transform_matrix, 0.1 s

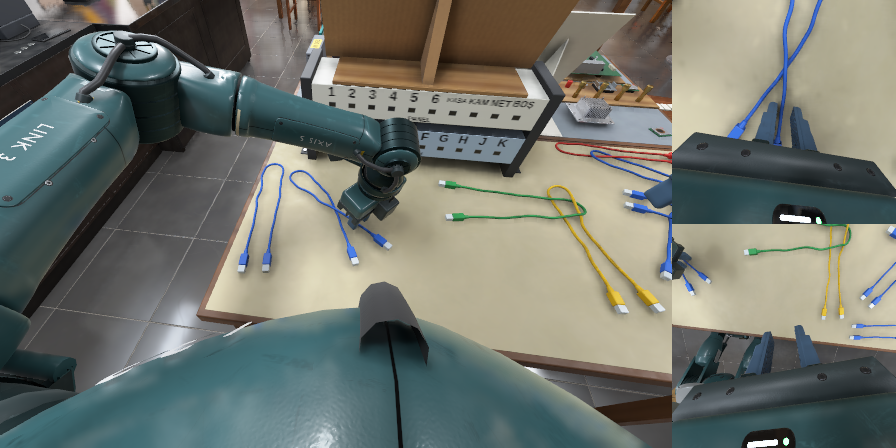R 354 -303 258, 16 6 -99, 33 -94 0, 30. L 467 16 21, 17 19 -97, 76 -65 1, 20. Base. Head 8 52. Camera 104 11 466, 61 9 -79, 14 -99 0
right matrix: 0.930 0.330 0.161 0.354 0.324 -0.944 0.061 -0.303 0.172 -0.005 -0.985 0.258; gripper: 0.030
left matrix: 0.624 0.763 0.170 0.467 0.738 -0.646 0.193 0.016 0.257 0.005 -0.966 0.021; gripper: 0.020
base: 0.000 0.000 0.000
head: 0.140 0.908

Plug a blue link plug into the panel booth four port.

left matrix: 0.624 0.763 0.170 0.462 0.738 -0.647 0.193 0.011 0.257 0.006 -0.966 0.045
